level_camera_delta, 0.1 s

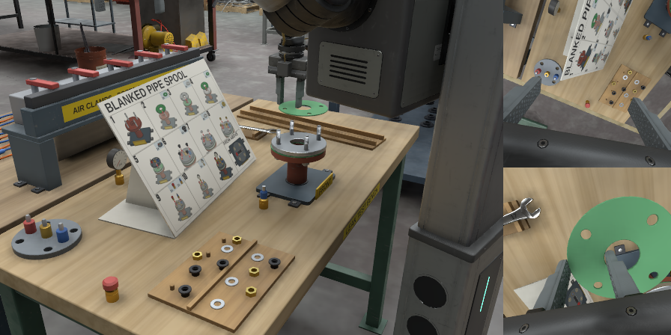R 101 387 1242, -1 100 1, 84 1 -54, 44. L -222 104 915, 1 100 0, 96 -1 -28, 110. Base. Camera 541, 0 42 91, 100 0 0

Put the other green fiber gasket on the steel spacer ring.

R491480446499499500490 L500500500
